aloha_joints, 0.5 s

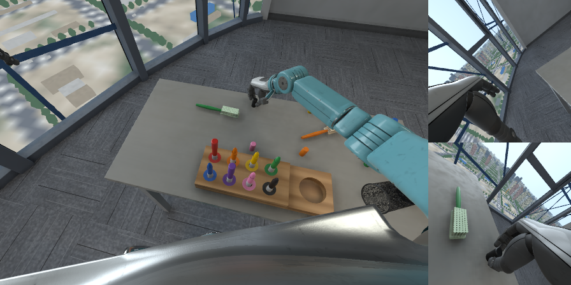R joints 48 30 -45 59 48 -41 0, 628 -271 36, 5 2 -100, 96 28 5, 24, tips 15 27 125, 21 66 126, 5 66 126. L joints 44 56 -12 97 60 -76 4, 560 410 308, 14 -3 -99, -98 17 -14, 96, tips 15 12 123, 21 -106 124, 4 -106 125. Torso joints 327. Base. Head -10 60. Camera 127 -12 616, 50 -9 -86, -18 -98 0
[0.770, 0.970, -0.213, 1.693, 1.044, -1.324, 0.076, 1.00, 0.015, 0.012, 0.123, 0.021, -0.106, 0.124, 0.004, -0.106, 0.125, 0.836, 0.518, -0.781, 1.035, 0.837, -0.722, -0.007, 0.25, 0.015, 0.027, 0.125, 0.021, 0.066, 0.126, 0.005, 0.066, 0.126, 0.327, 0.000, 0.000, 0.000, -0.181, 1.040]

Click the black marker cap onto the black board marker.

[0.770, 0.970, -0.213, 1.693, 1.044, -1.324, 0.076, 1.00, 0.015, 0.012, 0.123, 0.021, -0.106, 0.124, 0.004, -0.106, 0.125, 0.835, 0.514, -0.781, 1.027, 0.836, -0.715, -0.011, 0.17, 0.015, 0.031, 0.124, 0.021, 0.063, 0.125, 0.005, 0.063, 0.125, 0.327, 0.000, 0.000, 0.000, -0.180, 1.039]
